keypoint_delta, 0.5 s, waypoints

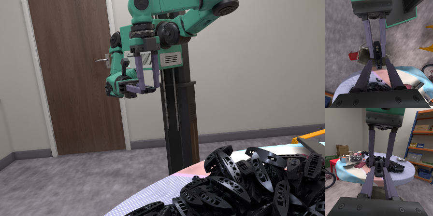R -62 108 783, 54 5 -84, -84 0 -54, 23. L -47 90 763, 1 100 0, 84 -1 54, 38. Camera 296, -2 21 98, 100 10 0

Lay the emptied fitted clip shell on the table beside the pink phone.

R500500500481499489519499513 L501506500466500479530499520
